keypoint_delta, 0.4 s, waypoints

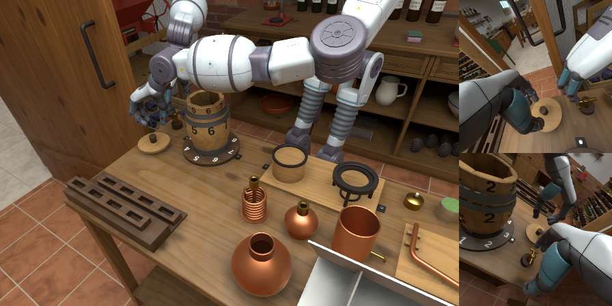R -237 556 993, 4 100 8, -55 9 -83, 91, tips 21 2 153, 30 114 154, 6 114 154. L -296 534 844, 1 100 8, 97 1 -23, 43, tips 21 -26 153, 30 -89 154, 6 -90 154. Base. Camera 654, -4 64 77, 100 6 0

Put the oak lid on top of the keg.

R500501500502500504498501496t500500500i500501500m500500500 L475544517499500471497500493t500502500i500498500m500499500 B500500500
